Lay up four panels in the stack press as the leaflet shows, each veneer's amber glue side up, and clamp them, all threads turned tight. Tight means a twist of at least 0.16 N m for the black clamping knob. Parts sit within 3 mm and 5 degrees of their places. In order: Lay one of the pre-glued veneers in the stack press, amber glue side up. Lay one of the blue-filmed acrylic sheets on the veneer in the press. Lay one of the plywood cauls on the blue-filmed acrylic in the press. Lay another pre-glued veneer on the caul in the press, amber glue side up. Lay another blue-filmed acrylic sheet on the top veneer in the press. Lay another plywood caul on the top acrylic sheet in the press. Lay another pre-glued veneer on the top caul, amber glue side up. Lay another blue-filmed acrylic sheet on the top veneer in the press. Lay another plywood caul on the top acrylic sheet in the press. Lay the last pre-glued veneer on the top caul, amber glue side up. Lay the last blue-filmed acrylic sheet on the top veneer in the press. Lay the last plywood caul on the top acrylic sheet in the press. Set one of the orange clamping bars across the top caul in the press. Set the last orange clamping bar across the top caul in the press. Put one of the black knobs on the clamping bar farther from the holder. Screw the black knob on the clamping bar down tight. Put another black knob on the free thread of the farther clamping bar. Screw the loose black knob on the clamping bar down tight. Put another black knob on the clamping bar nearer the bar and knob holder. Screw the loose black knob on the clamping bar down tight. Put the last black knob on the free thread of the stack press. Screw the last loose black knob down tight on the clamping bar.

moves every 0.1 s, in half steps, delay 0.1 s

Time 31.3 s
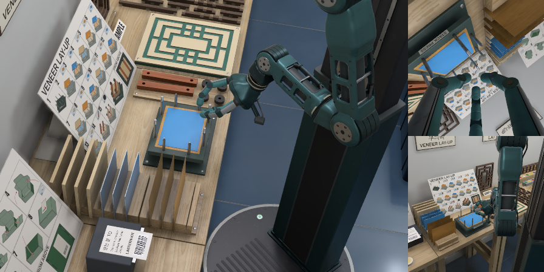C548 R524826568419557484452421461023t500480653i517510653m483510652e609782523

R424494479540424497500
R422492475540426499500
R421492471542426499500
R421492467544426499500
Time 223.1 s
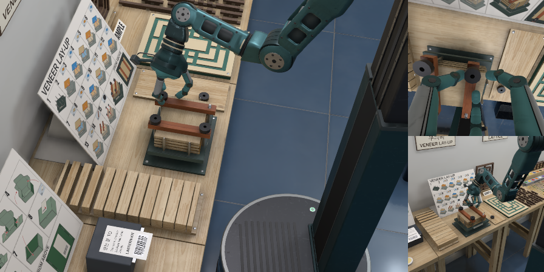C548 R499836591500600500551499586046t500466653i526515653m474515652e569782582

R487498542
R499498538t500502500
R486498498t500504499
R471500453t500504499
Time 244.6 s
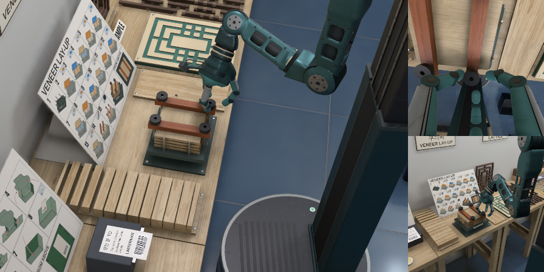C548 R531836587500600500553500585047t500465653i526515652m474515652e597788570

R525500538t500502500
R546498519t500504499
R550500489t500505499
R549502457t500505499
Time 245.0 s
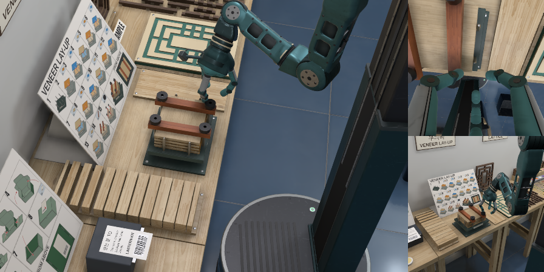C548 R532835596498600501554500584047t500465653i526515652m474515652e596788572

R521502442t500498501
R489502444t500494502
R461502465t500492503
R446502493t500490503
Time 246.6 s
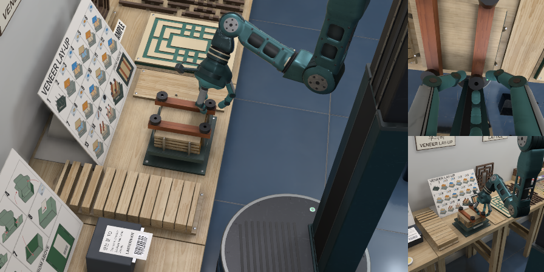C548 R530836584499600501553500585045t500469653i526515652m473515652e598788570

hold
hold
hold
hold
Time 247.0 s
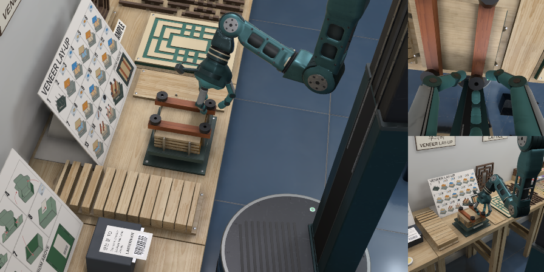C548 R530836584499600500554500584045t500469653i526515652m473515652e598788570

R520500500
R534500503
R520500510
R494500520
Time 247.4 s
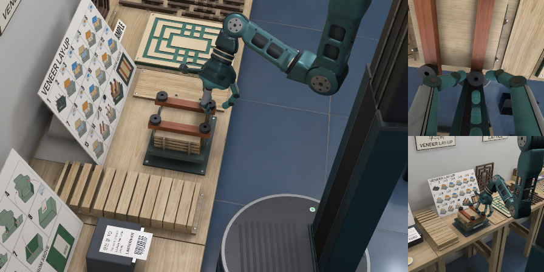C548 R533836584499600500553500585045t500469653i526515652m473515652e601788568

R475500528
R471500533t500503499
R481500544
R493500544t500507498
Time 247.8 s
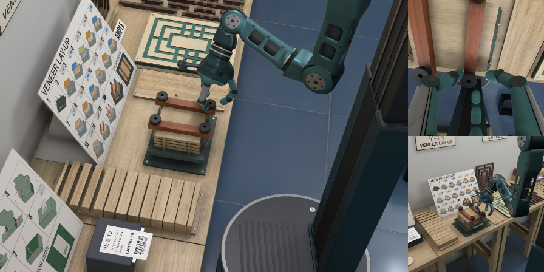C548 R530836588499600500553500585048t500465654i526515652m473515652e596788571

R484500506t500508498
R475500460t500507498
R511500444t500501500
R557500459t500498501
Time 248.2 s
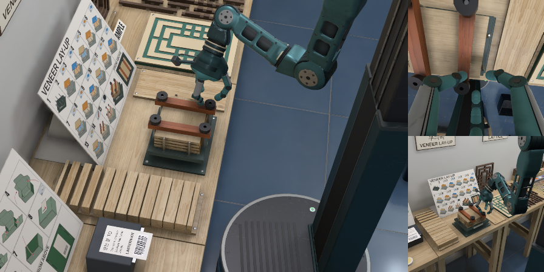C548 R526836590500600500554500584043t500472652i526515652m473515652e593788572

R544500487t500497501
R506500512
R477500530
R471500535
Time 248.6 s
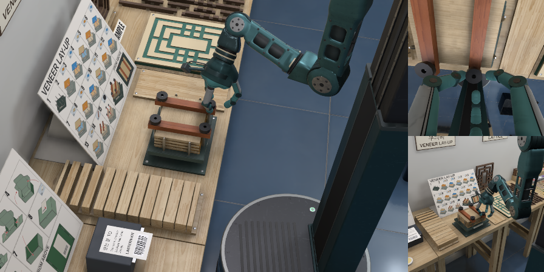C548 R533836585499600500554500584045t500469653i526515652m473515652e600788569

R481500546t500505499
R493502542
R484500504t500508498
R475500460t500507498
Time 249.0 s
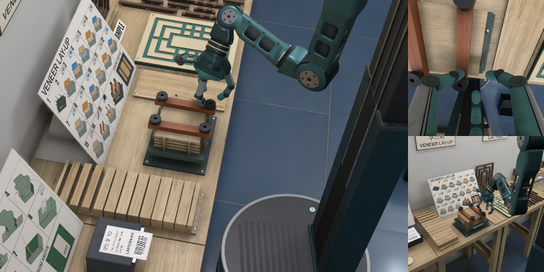C548 R529836593499600500553500584047t500466653i526515652m473515652e594788572

R513498448t500502499
R557500461t500498500
R544500487
R506500512
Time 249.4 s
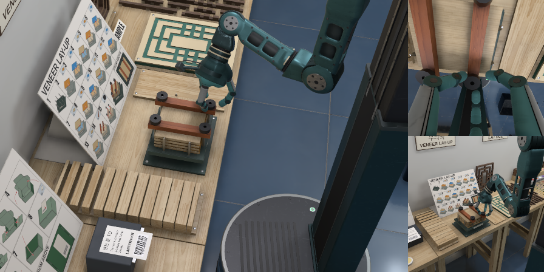C548 R532836585499600501553500585044t500470652i526515652m473515652e600788569

R477500528t500500501
R469500535
R481502546
R493502544t500507498
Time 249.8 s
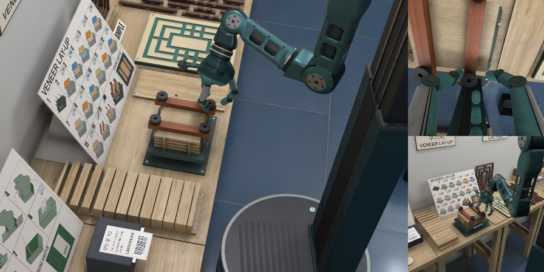C548 R530836588499600500553500585048t500464654i526515652m473515652e597788571

R484500504t500508498
R475498460t500507498
R511498448t500501500
R555500461t500498500
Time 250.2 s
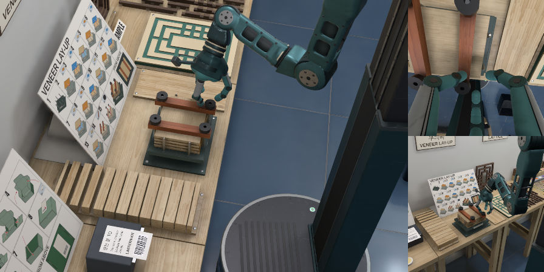C548 R527836589500600500554500584043t500472652i526515652m473515652e593788572

R544500487
R506500512t500499500
R477500528
R471500535
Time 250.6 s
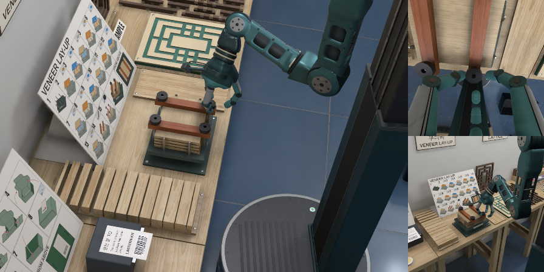C548 R533836585499600500554500584045t500468653i526515652m473515652e600788569

R481500546t500505499
R493500546t500508498
R484500504t500509498
R471500459500494500500
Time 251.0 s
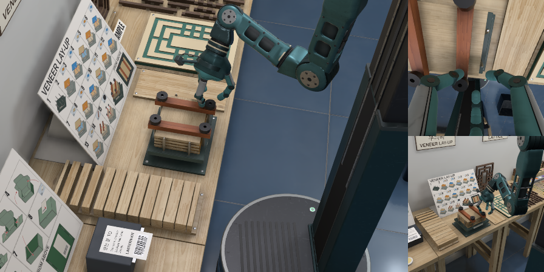C548 R529836593499600500554500584046t500467653i526515652m473515652e594788572

R493498446500462500500t500501500
R523500458500432500500t500501501i498499500m502499500
R524500478500446500500t500503501i496498500m501500500
R510500492t500504500i496498500
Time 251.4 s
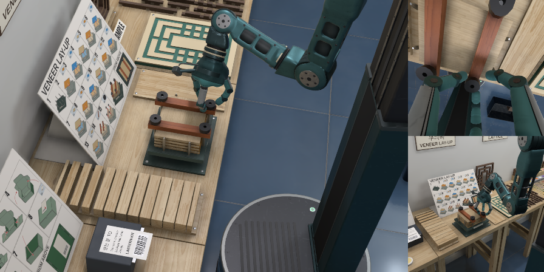C548 R529836585499600501531500595042t500472652i526515652m474515652e593788572

Rt500505500i496498500
Rt500505500i496498500
Rt500505500i496498500
Rt500501500i499500500
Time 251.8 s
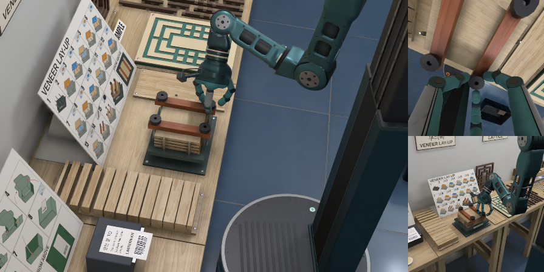C548 R530836584500600500522500598035t500478653i521512653m474515652e593788572

Rt500504498i495497497m506497498
Rt500507496i490494495m510494496
Rm509495497
Rt500505498i492496497m504498499
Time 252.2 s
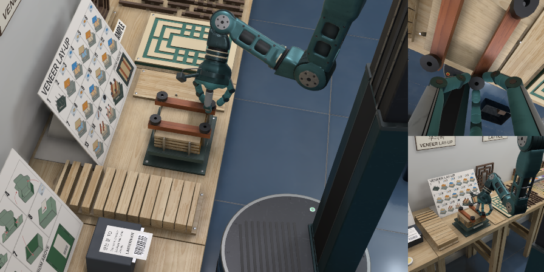C548 R530836584500600500522500598029t500480652i520512652m479512651e593788572

Rt500506498i491495496m504498499
Rt500508497i490494495m505497498
Ri489493495m506496498
Rt500509496i487492494m508496497
Rt500511495i485491492m510494495
Rt500510496i487492494m508495496
R502498500500502500500t500511495i485491493m510494495
R502498500500522500500
R502498502500544500500
